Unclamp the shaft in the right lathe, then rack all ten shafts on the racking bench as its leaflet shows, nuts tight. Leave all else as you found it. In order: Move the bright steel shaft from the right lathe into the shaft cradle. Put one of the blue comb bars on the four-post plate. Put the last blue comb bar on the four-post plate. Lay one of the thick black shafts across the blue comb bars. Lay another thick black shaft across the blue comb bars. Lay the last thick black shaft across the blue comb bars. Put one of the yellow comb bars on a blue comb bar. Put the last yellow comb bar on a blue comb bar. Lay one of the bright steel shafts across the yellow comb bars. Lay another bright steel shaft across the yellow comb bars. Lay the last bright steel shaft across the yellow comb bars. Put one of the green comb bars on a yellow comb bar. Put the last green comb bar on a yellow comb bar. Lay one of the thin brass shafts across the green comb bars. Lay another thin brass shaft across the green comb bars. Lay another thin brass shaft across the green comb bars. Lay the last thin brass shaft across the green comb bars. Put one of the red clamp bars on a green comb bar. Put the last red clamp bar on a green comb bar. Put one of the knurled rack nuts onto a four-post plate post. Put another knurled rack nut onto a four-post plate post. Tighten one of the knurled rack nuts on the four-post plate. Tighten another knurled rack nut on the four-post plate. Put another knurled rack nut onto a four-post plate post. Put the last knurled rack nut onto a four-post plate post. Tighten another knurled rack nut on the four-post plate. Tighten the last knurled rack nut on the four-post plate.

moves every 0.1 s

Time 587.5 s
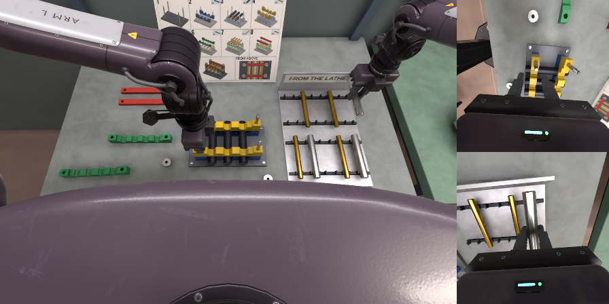C568 R608648358500600500600500501021e612546291 L481634309500600501498499600038e413535304 E500568

R478463492 L450502493e457501474
R464475488 L449511493499499500500e459506471
R453486485 L450514493
R449491483 L450515492
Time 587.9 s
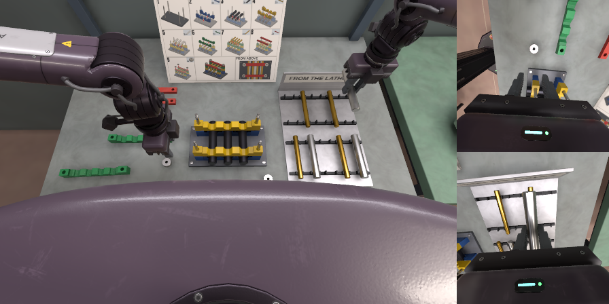C568 R594637354500600500600500501021e614540287 L459637306501600500497500600038e393537291 E500568

R448491483 L450515492
R448491483500500500500 L450516493
R449491483e488496512 L451515493500499501500
R449491483e486495514 L450515493e477515453
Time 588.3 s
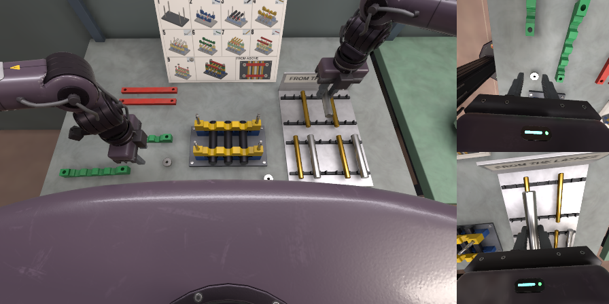C568 R572634347500600500600500501021e612540290 L438644303500600499497501600038e380542272 E500568

R449491483e481492517 L450515493501499500500e480518452
R448492483e477489519 L450515492e485514456
R449491483e474490519 L451514493
R450491483e471490519 L451514494500499501500
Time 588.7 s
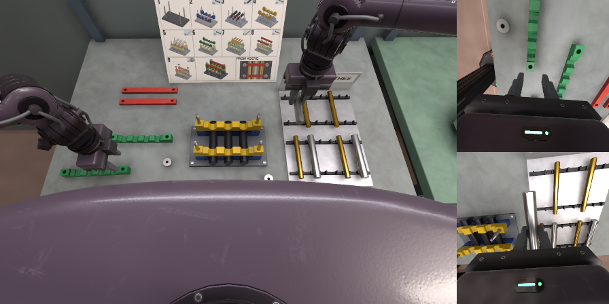C568 R550631340500600500600500501021e604536298 L416651301501600500496500600038e373548251 E500568

R450492484e468490519 L452515493500499501500
R450495484e465494519 L453515493
R450497483e464499518 L457514493
R450497483e461501517 L474508496
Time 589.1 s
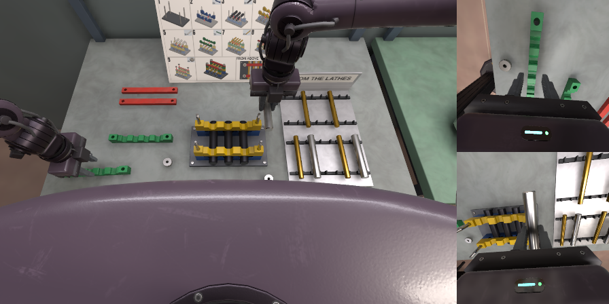C568 R527629333500600500600500501021e590533305 L396658298500600500495500600038e372549239 E500568

R450498483e457493514
R451499483e453494512
R451499483e456501510 L502499499
R450499483e455506508
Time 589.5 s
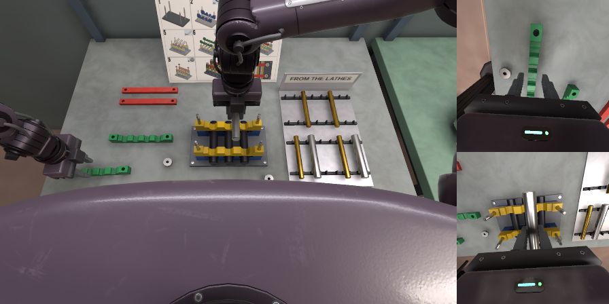C568 R505630326500600500600500501021e571532311 L394659298500600500495500600038e372549239 E500568

R454504484e455507505
R468518488e465512503
R485531494
R497538498
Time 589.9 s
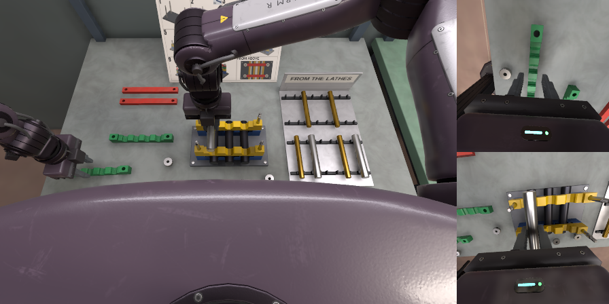C568 R490638322500600500600500501021e557537313 L394659298500600500495500600038e373549239 E500568

R503537499
R503522499
hold
hold
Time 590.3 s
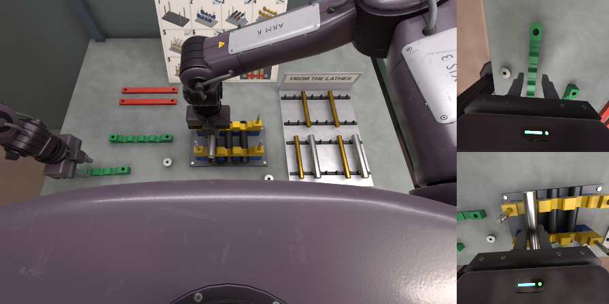C568 R490648322500600500600500501021e555544313 L394658298500600500495500600038e372549239 E500568

R501498498
hold
hold
R503498499
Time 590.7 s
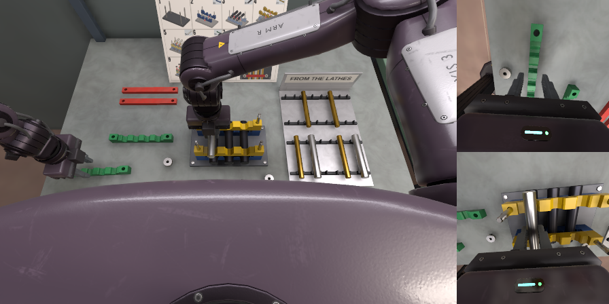C568 R490648322500600500600500501021e555544313 L394659298500600500495500600038e372549239 E500568

R504499499 L503498499
L503498499
R502498499
hold
hold
